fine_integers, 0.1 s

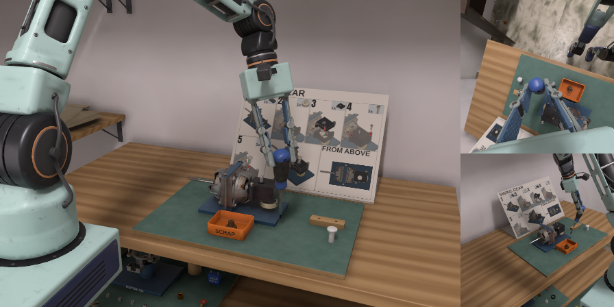R 425 -294 213, -18 -27 -95, -50 85 -14, 32. Base. Camera -453 -464 533, 90 29 -34, 30 -95 0
42524,-29382,21295,7270,-27869,3130,3196,0,0,0

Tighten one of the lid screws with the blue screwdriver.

43436,-28539,21584,7826,-25588,2677,0,-12,6,0
